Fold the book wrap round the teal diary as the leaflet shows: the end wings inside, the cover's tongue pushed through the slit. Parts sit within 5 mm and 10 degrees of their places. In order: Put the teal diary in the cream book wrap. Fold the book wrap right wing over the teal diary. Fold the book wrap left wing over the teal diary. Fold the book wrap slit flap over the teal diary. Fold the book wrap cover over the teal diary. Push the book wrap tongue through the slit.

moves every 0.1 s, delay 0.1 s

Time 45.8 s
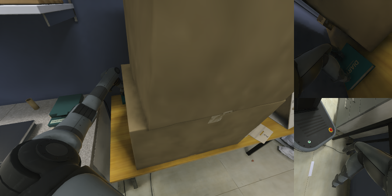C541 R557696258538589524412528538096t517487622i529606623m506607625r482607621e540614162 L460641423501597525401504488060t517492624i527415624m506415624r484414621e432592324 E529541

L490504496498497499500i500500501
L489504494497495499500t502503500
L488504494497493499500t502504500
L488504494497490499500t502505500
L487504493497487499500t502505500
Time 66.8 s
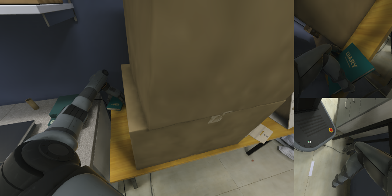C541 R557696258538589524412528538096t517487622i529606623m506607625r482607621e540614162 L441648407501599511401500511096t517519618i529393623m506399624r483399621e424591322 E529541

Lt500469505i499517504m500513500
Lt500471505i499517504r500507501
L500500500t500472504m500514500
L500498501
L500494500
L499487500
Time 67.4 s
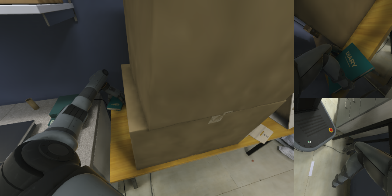C541 R558696258538589524412528538096t517487622i529606623m506607625r482607621e540614162 L441648407501599510401500511096t517514620i529395623m506398624r482398621e424590322 E529541

L497478499500499499500
L496470497501496497500
L493466493502491495500
L488463490502486493500
L486460487503481490500
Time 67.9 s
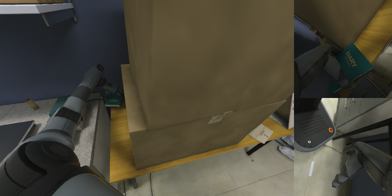C541 R557696257538589524412528538096t517487622i529606623m506607625r482607621e540614161 L439635405504599512400503504096t517514621i529395623m506398624r482398621e417591317 E529541

L485458485504479489500t499474504i499518504
L484460483504478489500
L484463483504478489500
L485467482504479489500
L485469482504479489500
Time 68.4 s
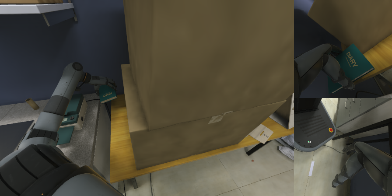C541 R558696258538589524412528538096t517487622i529606623m506607625r482607621e540614162 L431613398516596524409524466096t517514621i529396624m506397624r482398621e403598297 E529541

L483472480504478489500
L481475478504478489500e503521464
L478479475504479489500
L476482474504479489500t498474503i499516503r501509502
L475485474504479489500
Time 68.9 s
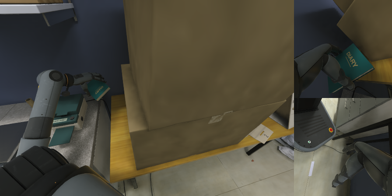C541 R558696258538589524412528538096t517487622i529606623m506607625r482607621e540614162 L421598386523589540438545436096t517515621i529395624m506397624r482397621e402609276 E529541

L476488475504481490500
L483492481502486493500t498476503i499517504m500517501
L490495488501492496500
L495497495501496498500
hold
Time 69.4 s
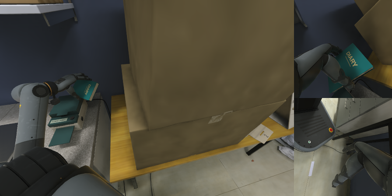C541 R558696258538589524412528538096t517487622i529606623m506607625r482607621e540614162 L410592375522582553468557425096t518514621i529394623m506396624r482396621e408616261 E529541

Lt497477503i499518504
hold
E499501
E485504
E459510
E426516
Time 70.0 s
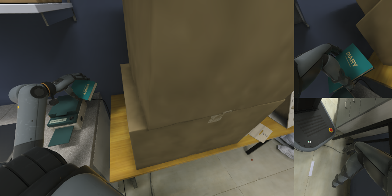C541 R557696258538589525411528537096t517487622i529606623m506607625r482607621e541614162 L407592374521582553470558424096t517514621i529394623m506396624r482396621e408616259 E528542

Lt497478503i499518504 E395523
E371529
Li499519504m500518501 E356532
E352533
Lt496479503i499518504 E360531
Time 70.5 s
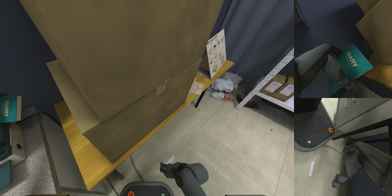C549 R533694287519589541405528484096t517487622i529606623m506607625r482607621e571611196 L345590304489582557515558420096t517514621i529395623m506396624r482396621e407614207 E495549

E378528
E405521
E440514
hold
hold
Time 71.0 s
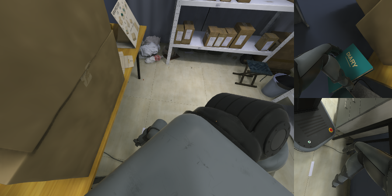C557 R494691298491589545433528431096t517487622i529606623m506607625r482607621e578609247 L332587202458582540559558444096t516515621i529396624m506397625r482397621e439611160 E459557

hold
Lt498479503i499517504r501510502
hold
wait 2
Lt499480503i499518504 E511499
E536497
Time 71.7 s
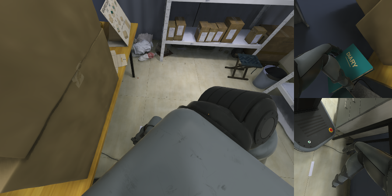C557 R492691298489589544436528429096t517487622i529606623m506607625r482607621e577609250 L334587195457582538562558446096t516515621i529395624m506397625r482397621e441611158 E457557

E569494
E601492
E623490
E630490
E622491
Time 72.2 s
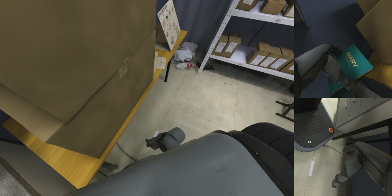C555 R521692294510589544411528465096t517487622i529606623m506607625r482607621e577609213 L334588272478582553531558424096t517515621i529395624m506397625r482397621e414612190 E484555

E599492
E565495
hold
hold
hold
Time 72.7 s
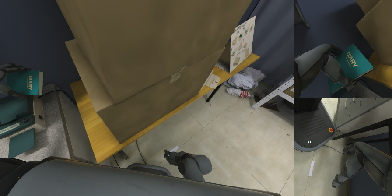C553 R545692278528589536404528505096t517487622i529606623m506607625r482607621e561610182 L365588337502582558497558418096t517515621i529395624m506397625r482397621e404612229 E508553

Li499519504r501510502
hold
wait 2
B495500501
B482500502
B467500504
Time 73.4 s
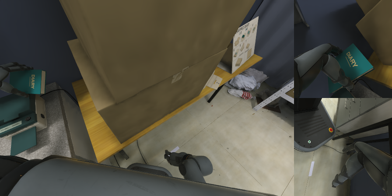C553 R545692278528589536404528506096t517487622i529606623m506607625r482607621e561610181 L366588338503582557496557418096t517515621i529395624m506397625r482397621e403612229 E509553

B455500506
B447499508
B444499508
B447499506
B454500504
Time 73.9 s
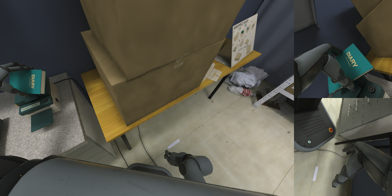C553 R545692278528589536404528506096t517487622i529606623m506607625r482607621e561610182 L366588338503582557496558418096t517515621i529395624m506397625r482397621e404612230 E509553

B464500503
B479500502
B493500502
B500500503
B501500507
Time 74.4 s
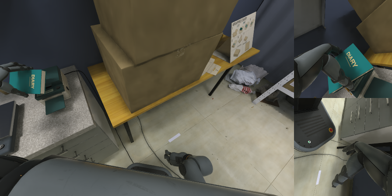C553 R545692279528589536404528506096t517487622i529606623m506607625r482607621e561610183 L366588338503582558496558419096t517515621i529395624m506397625r482397621e404613231 E509553

B500500513
L499498497500500500500i499519504m499517500 B500500518
B500500523
L500500500 B500500527
Li499519504m499517500 B500500531
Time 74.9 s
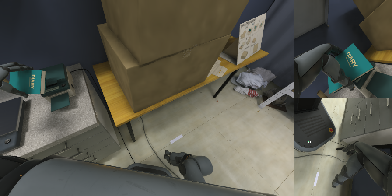C553 R545692278528589536404528506096t517487622i529606623m506607625r482607621e561610182 L366588338503582557496557418096t517515621i529395624m506397625r482397621e403612230 E509553

Li499519504m499517500 B500500535
Li499519504m499517500 B500500539
L500499499i499519504m499517500 B500500543
Li499519504m499517500 B500500547
L500499499i499519504m499517500 B500500551
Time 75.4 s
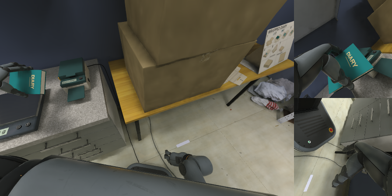C553 R545692278528589536404528506096t517487622i529606623m506607625r482607621e561610182 L366588338503582557496557418096t517515621i529395624m506397625r482397621e403612230 E509553

R500500500 Li499519504m499517500 B500500555
Li499519504m499517500 B500500558
Li499519504 B500500561
Li499519504 B500500565
Li499519504 B500500568
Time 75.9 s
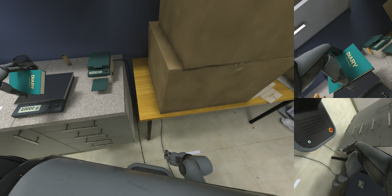C553 R545692278528589536404528506096t517487622i529606623m506607625r482607621e561610182 L366588338503582557496557418096t517515621i529395624m506397625r482397621e403612230 E509553

L500498499i499519504 B500500571
Li499519504 B500500573
R500500500 L500499499i499519504 B500500576
Li499519504m499516501 B500500578
Li499519504m499516501 B500500580
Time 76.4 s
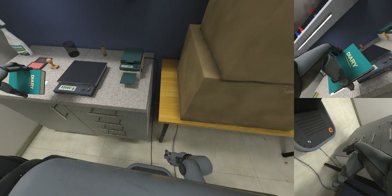C553 R545692278528589536404528506096t517487622i529606623m506607625r482607621e561610182 L365588337503582557496557418096t517515621i529395624m506397625r482397621e403612230 E509553

Li499519504m499516500 B500500582
Li499519504m499517500 B500500583
Li499519504m499516500 B500500584
Li499519504m499516500 B500500585
Lt498479503i500519504m499516500 B500500586
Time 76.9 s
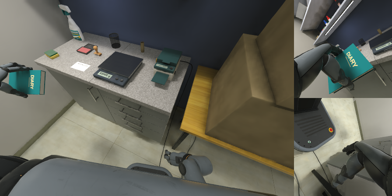C553 R545692278528589536404528506096t517487622i529606623m506607625r482607621e561610182 L365588337503582557496557418096t517515621i529395624m506397625r482397621e403612230 E509553

Li500519504m499516500 B500500586
Li500519504m499516500 B500500586
R500500500 Li500519504m499516500 B500500586
Li500519504m499516500 B500500586
Li500519504m499516500 B500500586
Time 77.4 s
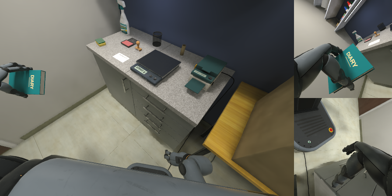C553 R545692278528589536404528506096t517487622i529606623m506607625r482607621e561610182 L365588337503582557496557418096t517515621i529395624m506397625r482397621e403612230 E509553

Li500519504m499516500 B500500585
Li500519504m499516500 B500500583
Li500519504m499516500 B500500581
Li500519504m499516500 B500500580
Li500519504m499516500 B500500578
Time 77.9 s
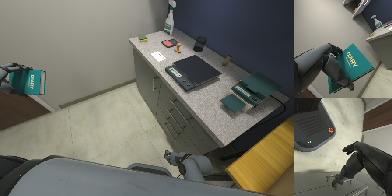C553 R545692278528589536404528506096t517487622i529606623m506607625r482607621e561610182 L365588337503582557496557418096t517515621i529395624m506397625r482397621e403612230 E509553

Li500519504m499516500 B500500576
Li500519504m499516500 B500500574
Li500519504m499516500 B500500571
Li500519504m499516500 B500500568
Li500519504m499516500 B500500565
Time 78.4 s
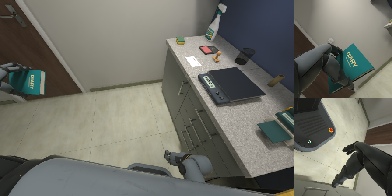C553 R545692278528589536404528506096t517487622i529606623m506607625r482607621e561610182 L365588337503582557496557418096t517515621i529395624m506397625r482397621e403612230 E509553

Li500519504m499516500 B500500562
Li500519504m499516500 B500500559
L501499500i500519504m499516500 B500500555
Li500519504m499516500 B500500551
Li500519504m499516500 B500500547
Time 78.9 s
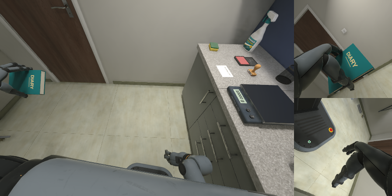C553 R545692278528589536404528506096t517487622i529606623m506607625r482607621e561610182 L365588337503582557496557418096t517515621i529395624m506397625r482397621e403612230 E509553

Li500519504m499516500 B500500543
Li500519504m499516500 B500500539
L501499500i500519504m499516500 B500500535
Lt499479503i500519504m499516500 B500500531
R501500499 Li500519504m499516500 B500500526
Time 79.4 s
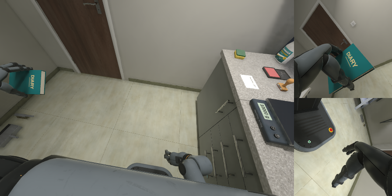C553 R545692278528589536404528506096t517487622i529606623m506607625r482607621e561610182 L366588338503582557496557418096t517515621i529395624m506397625r482397621e404612230 E509553

Li500519504m499516500 B500500522
Lt498479503i500519504m499516500r501510502 B500500517
L501499501i500519504m499516500 B500500513
Li500519504m499516500 B500500508
Li500519504m499516500
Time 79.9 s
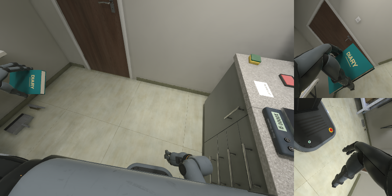C553 R545692278528589536404528506096t517487622i529606623m506607625r482607621e561610182 L366588338503582557496557418096t517515621i529395624m506397625r482397621e404612230 E509553

Li500519504m499516500
Li500519504m499516500
Li500519504m499516500
Li500519504m499516500
Li500519504m499516500
Lt497479503i500519504m499516500
Li500520504m499516500
Li500520504m499516500
Li500519504m499516500
Li500519504m499516500
Li500519504m499516500 B495500498
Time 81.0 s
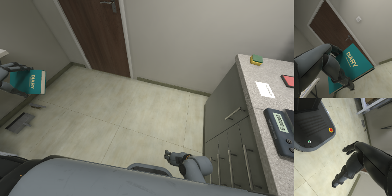C553 R545692278528589536404528506096t517487622i529606623m506607625r482607621e561610182 L366588338503582557496557418096t517515621i529395624m506397625r482397622e403612230 E509553

Li500519504m499516500 B485500494
Li500519504m499516500 B473500489
Li500519504m499516500 B462501484
Li500519504m499516500 B452501480
Li500519504m499516500 B444501478
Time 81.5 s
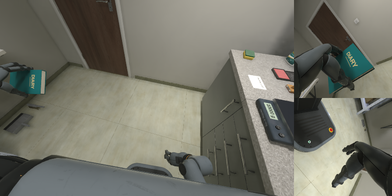C553 R545692278528589536404528506096t517487622i529606623m506607625r482607621e562610185 L366588338503582557496557418096t517515621i529395624m506397625r482397622e404612231 E509553

L500499499i500519504m499516500 B439501476
Li500519504m499516500 B438502474
Li500519504m499516500r501509502 B438502474
L501499501i500519504m499516500 B440501477
Li500519504m499516500 B445501478
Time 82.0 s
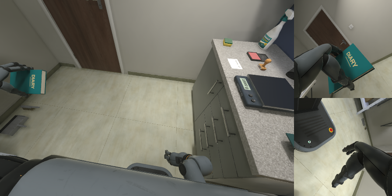C553 R545692278528589536404528506096t517487622i529606623m506607625r482607621e562610186 L366588338503582557496557418096t517515621i529395624m506397625r482397622e404612233 E509553

Li500520504m499516500 B452501480
Li500520504m499516500 B462501484
L500500501i500520504m499516500 B473500490
Li500520504m499516500 B485500496
Li500520504m499516500 B494500499
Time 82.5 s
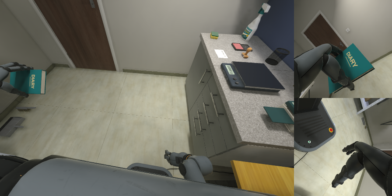C553 R545692278528589536404528506096t517487622i529606623m506607625r482607621e561610183 L366588338503582558496558418096t517515621i529395624m506397625r482397622e404612231 E509553

Li500520504m499516500 B495500500
Li500520504m499516500 B490500500
Li500520504m499516500 B483500500
Li500520504m499516500 B477500500
Li500520504m499516500 B471500500
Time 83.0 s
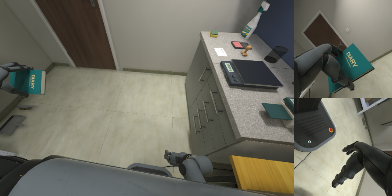C553 R545692278528589536404528506096t517487622i529606623m506607625r482607621e561610183 L366588338503582557496557418096t517515621i529395624m506397625r482397622e404612231 E509553

Li500520504m499516500 B465500500
Li500520504m499516500 B459500500
Li500520504m499516500 B454500500
Li500520504m499516500 B450500500
Li500520504m499516500 B446500500
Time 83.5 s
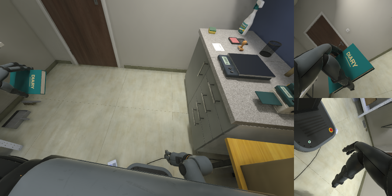C553 R545692278528589536404528506096t517487622i529606623m506607625r482607621e561610184 L366588338503582557496557418096t517515621i529395624m506397625r482397622e404612233 E509553

Li500520504m499516500 B442500500
Li500520504m499516500 B438500500
Li500520504m499516500 B435500499
Li500520504m499516500 B433500499
Lt497479503i500520504m499516500r501508502 B430500501
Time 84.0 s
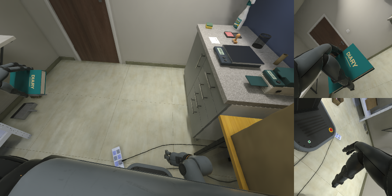C553 R545692279528589536404528506096t517487622i529606623m506607625r482607621e561611187 L366588338503582558496558418096t517515621i529395624m506397625r482397622e404613235 E509553

Li500520504m499516500 B429500502
Li500520504m499516500 B429500500
Li500520504m499516500 B429500500
Li500520504m499516500 B428500499
Li500520504m499516500 B429500499
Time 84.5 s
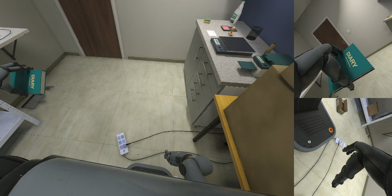C553 R545692278528589536404528506096t517487622i529606623m506607625r482607621e561610186 L366588338503582557496557418096t517515621i529395624m506397625r482397622e404612234 E509553

Li500520504m499516500 B431500499
Li500520504m499516500 B433500499
Li500520504m499516500 B435500499
Li500520504m499516500 B437500499
Li500520504m499516500 B441500500
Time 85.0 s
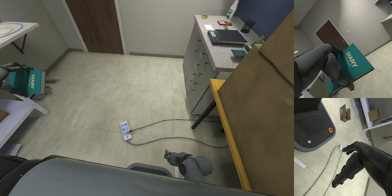C553 R545692278528589536404528506096t517487622i529606623m506607625r482607621e561610185 L366588338503582557496557418096t517515621i529395624m506397625r482397622e404612234 E509553

Li500520504m499516500 B445500500
Li500520504m499516500 B449500500
Li500520504m499516500 B453500500
Lt498479503i500520504m499516500 B458500500
Li500520504m499516500 B464500500
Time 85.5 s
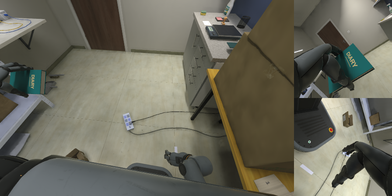C553 R545692278528589536404528506096t517487622i529606623m506607625r482607621e561610184 L366588338503582557496557418096t517515621i529395624m506397625r482397622e404612233 E509553

Li500520504m499516500 B470500500
Li500520504m499516500r501508502 B475500500
Li500520504m499516500 B481500500
Li500520504m499516500 B487500499
Li500520504m499516500r501507502 B493500499
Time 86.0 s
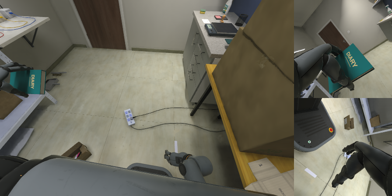C553 R545692278528589536404528506096t517487622i529606623m506607625r482607621e561610183 L366588338503582557496558418096t517515621i529395624m506397625r482397622e404612231 E509553

Li500520504m499516501 B498500498
Li500520504m498516501 B500500493
Li500520504m498516500 B499500486
Li500520504m498517500 B498500477
L501498499i500520504m498517500 B497500470
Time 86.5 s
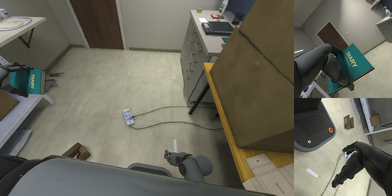C553 R545692278528589536404528506096t517487622i529606623m506607625r482607621e561610182 L366588338503582557496557418096t517515621i529395624m506397625r482397623e403612229 E509553

Li500520504m498517500 B496500463
L501499501i500520504m498517500 B496500457
Lt499479503i500520504m498517500 B495501450
R501500499 L501499500i500520504m498517500 B494501445
R501500499 Li500520504m498517500 B494501440
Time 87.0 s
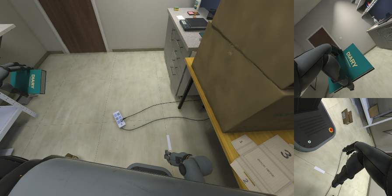C553 R545692278528589536404528506096t517487622i529606623m506607625r482607621e562610183 L366588338503582557496557418096t517515621i529395624m506397625r482397623e403612228 E509553

L501499499i500520504m498517500 B494501436
Li500520504m498517500r501507501 B493501431
Li500520504m498517500 B492501427
L501499500i500520504m498517500 B492501424
Li500520504m498517500 B492501422
